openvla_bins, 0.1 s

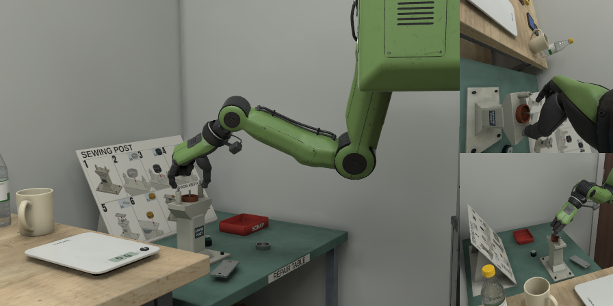R -99 75 1463, -4 79 61, -100 1 -7, 38, tips 15 11 125, 16 83 126, 6 43 74, -10 40 66. Base. Camera 1265, -2 -99 -14

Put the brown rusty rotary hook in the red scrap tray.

128 135 129 128 126 128 85 128 130 128 128 126 128 128 128 128 128 128 128 128 128 128
